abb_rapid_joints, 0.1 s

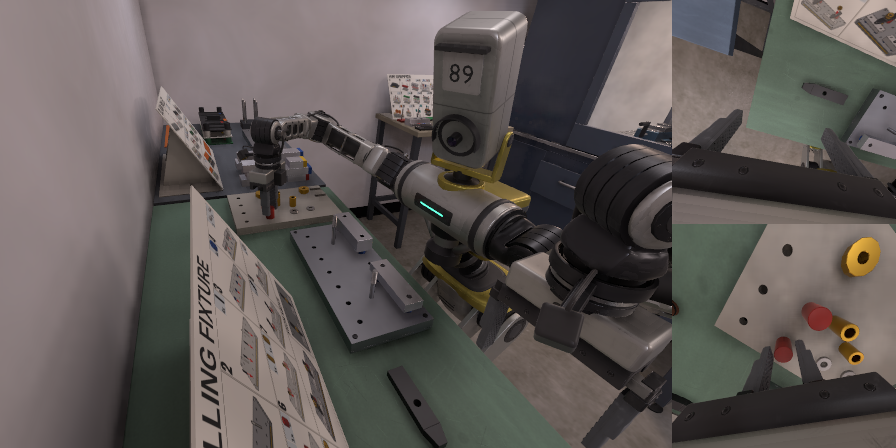R joints 122 65 -106 108 -73 98 -92, 396 -303 29, 0 0 -100, -71 -70 0, 32. L joints 162 69 -130 99 -63 115 -152, 336 391 154, 0 0 -100, 0 -100 0, 110. Torso joints 239. Base. Camera 632 474 449, -43 -75 -50, -88 47 6
T_ROB_R: MoveAbsJ [121.9,64.8,-106.2,108.4,-73.1,98.0,-91.6], vmax, fine, tool0;
T_ROB_R: g_MoveTo 31.8;
T_ROB_L: MoveAbsJ [161.8,68.9,-129.5,99.0,-62.9,115.1,-152.4], vmax, fine, tool0;
T_ROB_L: g_MoveTo 110.0;
Set_torso [238.8];
Set_base [0.0,0.0,0.0];

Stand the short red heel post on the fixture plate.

T_ROB_R: MoveAbsJ [121.3,65.1,-106.3,108.8,-73.7,97.4,-91.6], vmax, fine, tool0;
